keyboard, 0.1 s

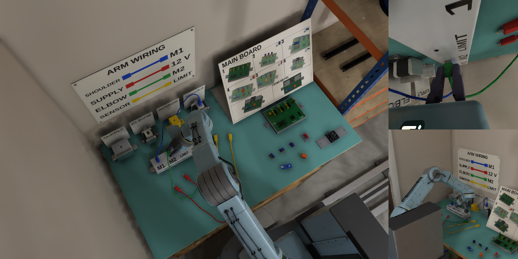R -104 1248 405, -56 76 -33, 49 -2 -87, 16. Base. Camera 1306, -1 93 38, 100 1 0

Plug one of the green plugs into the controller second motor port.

> f3 x16
